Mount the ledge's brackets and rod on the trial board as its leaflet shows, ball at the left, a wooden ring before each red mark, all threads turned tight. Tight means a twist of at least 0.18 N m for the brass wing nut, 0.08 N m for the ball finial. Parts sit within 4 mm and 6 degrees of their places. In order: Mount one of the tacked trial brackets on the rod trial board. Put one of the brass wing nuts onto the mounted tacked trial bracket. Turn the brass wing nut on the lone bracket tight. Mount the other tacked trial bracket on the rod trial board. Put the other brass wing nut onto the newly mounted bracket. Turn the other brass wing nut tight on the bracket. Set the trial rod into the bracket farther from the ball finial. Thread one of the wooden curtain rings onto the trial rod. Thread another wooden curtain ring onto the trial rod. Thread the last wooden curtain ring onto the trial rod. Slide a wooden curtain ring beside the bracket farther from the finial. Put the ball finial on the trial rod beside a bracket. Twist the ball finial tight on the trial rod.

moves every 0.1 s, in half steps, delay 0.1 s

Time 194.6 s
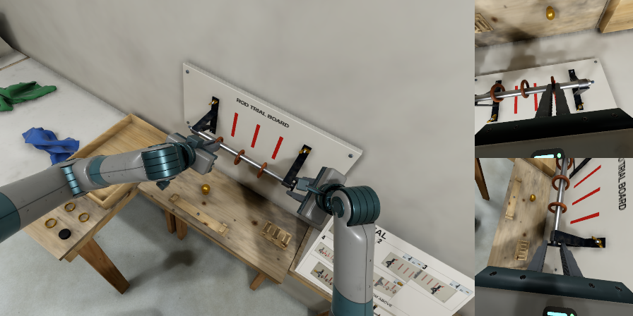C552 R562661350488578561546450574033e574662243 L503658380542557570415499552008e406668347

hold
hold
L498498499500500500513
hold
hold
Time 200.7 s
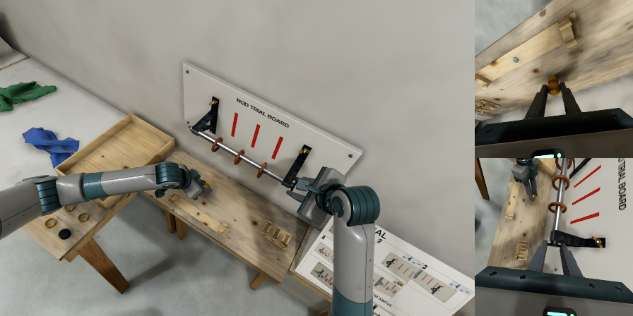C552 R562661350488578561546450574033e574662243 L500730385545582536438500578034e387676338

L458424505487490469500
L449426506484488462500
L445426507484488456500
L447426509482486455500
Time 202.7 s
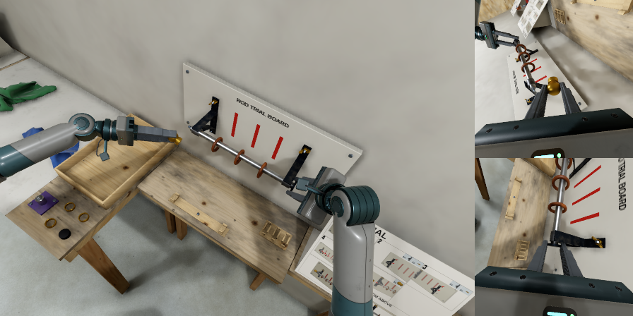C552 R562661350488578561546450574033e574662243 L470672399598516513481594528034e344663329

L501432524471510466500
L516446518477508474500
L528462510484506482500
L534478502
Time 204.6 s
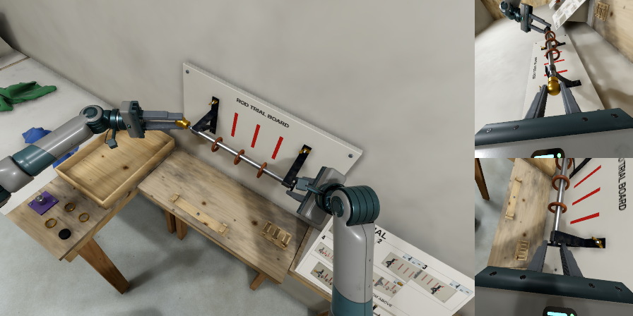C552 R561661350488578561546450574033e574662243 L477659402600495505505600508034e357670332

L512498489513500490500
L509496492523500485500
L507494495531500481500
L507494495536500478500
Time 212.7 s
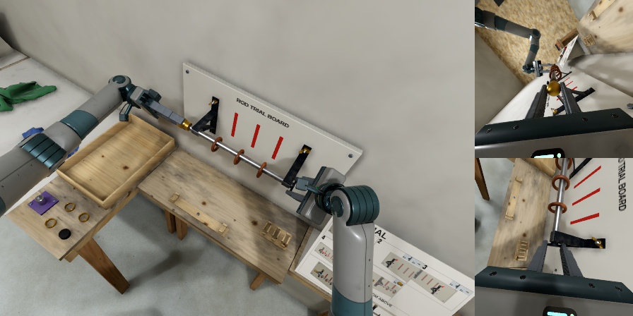C552 R561661350488578561546450574033e574662243 L478659399585500448529583547034e389656355

L499496494623500424500
L501498496623500424500e526506500
L501498496621500425500
L501498496621502425500
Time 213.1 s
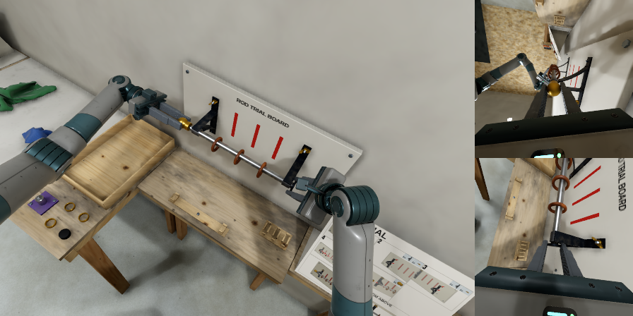C552 R561661350488578561546450574033e574662243 L478659399585500448552517584034e392659354

L501498496621502425500
L501498496623500424500
L499498494623500424500
L499498494617500427500e519502502
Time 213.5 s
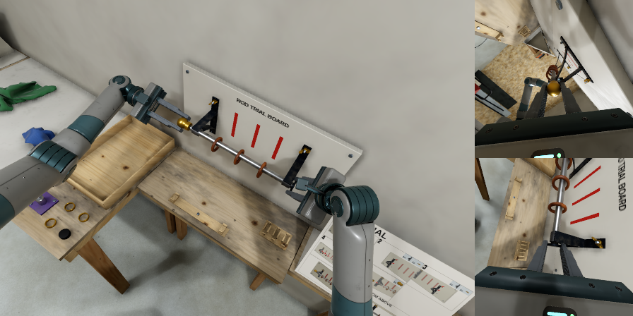C552 R561661350488578561546450573033e574662243 L479659399585500447543442569034e395661353

L501498496585500448500
hold
L501496496519500489500
hold
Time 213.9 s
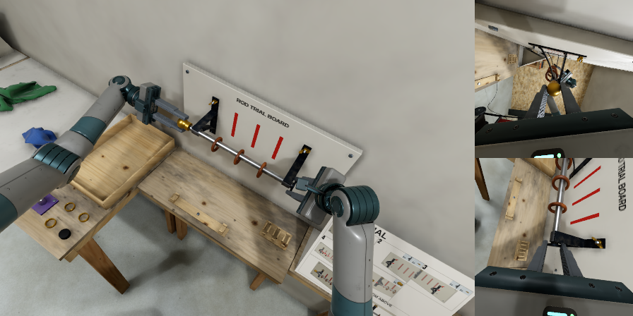C552 R561661350488578561546450574033e574662243 L479659399585500447517406528034e397662353

hold
hold
L500496497500500500510
L500498497500500500509
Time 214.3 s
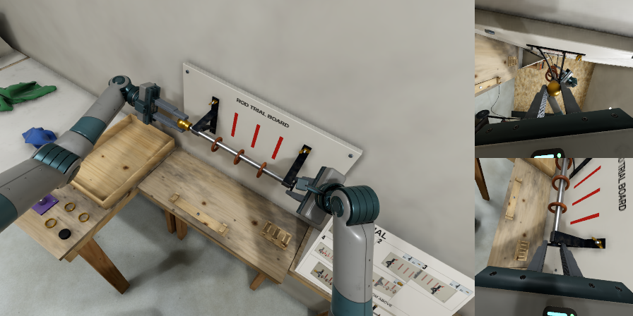C552 R561661350488578561546450574033e574662243 L479659399585500447516405526034e397662353

hold
L501498496
L501498496482500513500
L501496496444500535500
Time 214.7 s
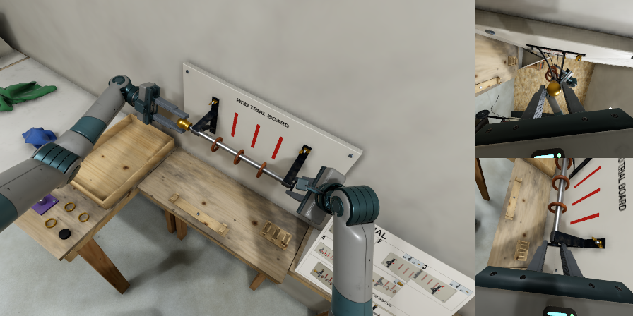C552 R561661350488578561546450574033e574662243 L478659399585500447516405526043e397662353

L501496496409500556500
L501498496388500569500
L501498496382500574500
L501498496379500575500e487486510
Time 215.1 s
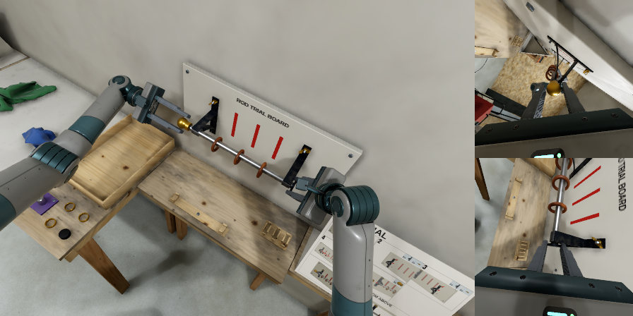C552 R561661350488578561546450574033e574662243 L479659399585500447540436565043e396661353

L500496497379500575500
L500496497377500576500
L500498497377500576500
L501498496377500576500e487482510
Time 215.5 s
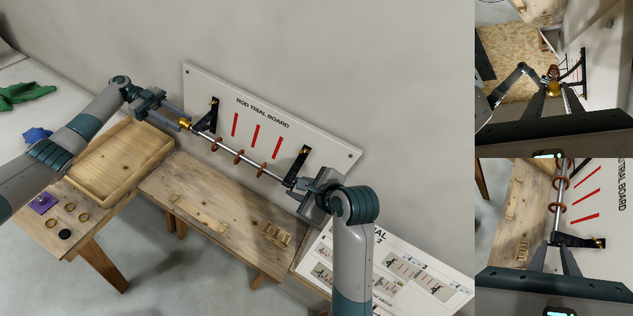C552 R561661350488578561546450574033e574662243 L479659399585500447552511584043e393659354

L500498497379500575500
L501496496377500573500
L500498497377500576500
L501498496377500576500e486480512
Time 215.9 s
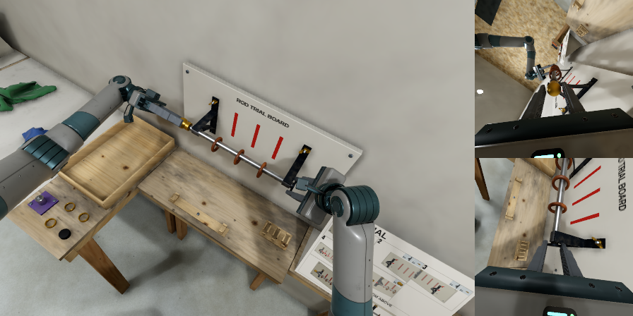C552 R561661350488578561546450574033e574662243 L478659399585500447532579552043e390657355

L501496496377500576500
L501498496377500576500
L500496497379500575500
L501498496379500575500
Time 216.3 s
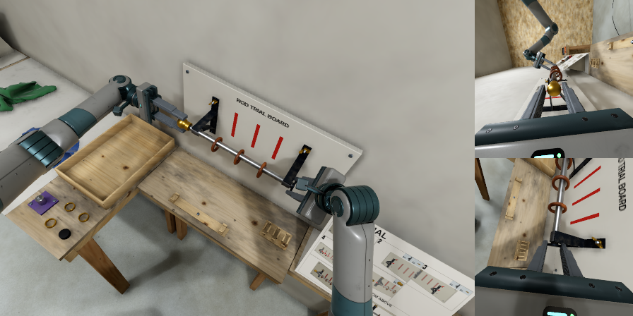C552 R561661350488578561546450574033e574662243 L479659399585500447492599487043e386655356

L500498497379498575500e490476512
L501498496377498576500
L501496496377500576500
L500498497377500576500
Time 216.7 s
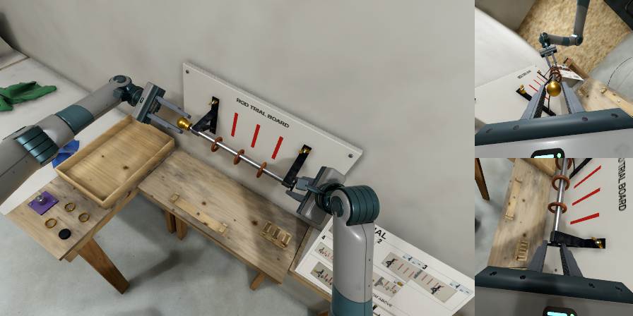C552 R561661350488578561546450574033e574662243 L479659399585500448457558431043e384651358

L501498496376500575500
L500498497377500576500e496474512
L501496496379500575500
L500496497379500575500
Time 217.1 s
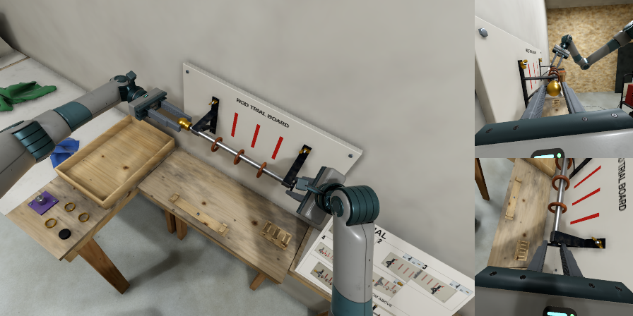C552 R561661350488578561546450574033e574662243 L478659399585500447448481417043e382648359

L501496496399500562500
L500498497435498540500
hold
L501498496489500507500
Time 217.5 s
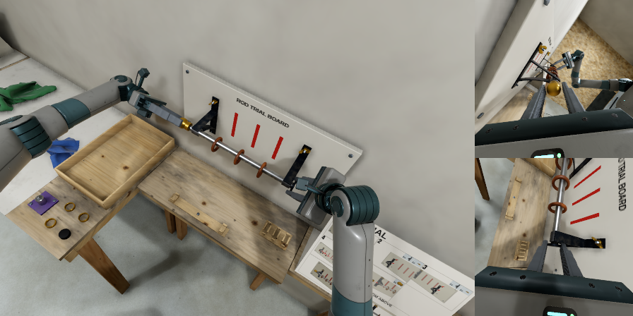C552 R561661350488578561546450574033e574662243 L478659399585500447463428441043e381645361

L501498496497500503481
hold
hold
hold
L501496496523500488500
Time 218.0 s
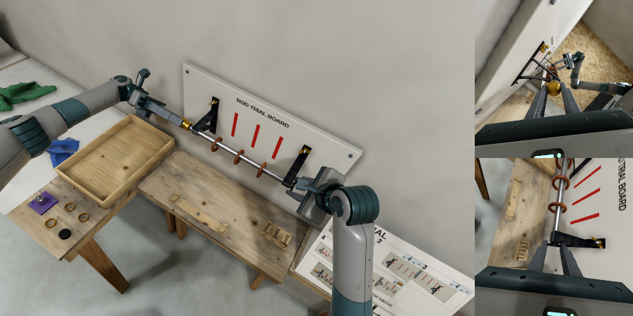C552 R561661350488578561546450574033e574662243 L478659399585500447464426443034e380645361

L501496496559500465500e513506500
L501496496592500443500
L501498496612500431500
L501498496620500427500
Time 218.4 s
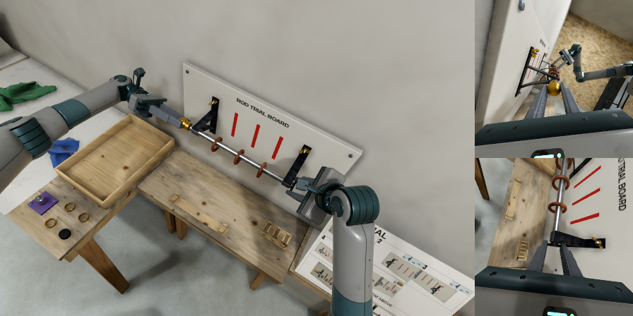C552 R561661350488578561546450574033e574662243 L478659399585500447453456424034e381646360

L501498496621500425500e518520494
L501496496621500425500
L501496496621500425500
L501496496623500424500
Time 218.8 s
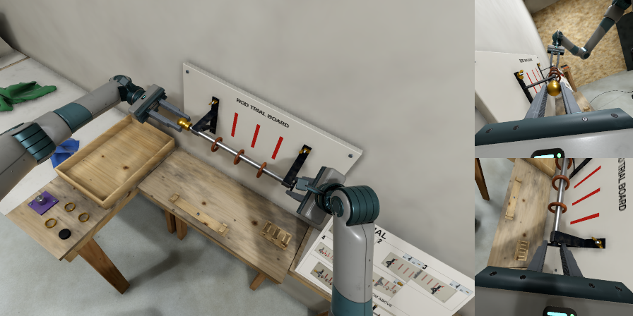C552 R561661350488578561546450574033e574662243 L478659399585501447450533420034e382649359

L501496496623500424500e525518494
L501498496623500424500
L501496496623500424500
L501496496623500424500
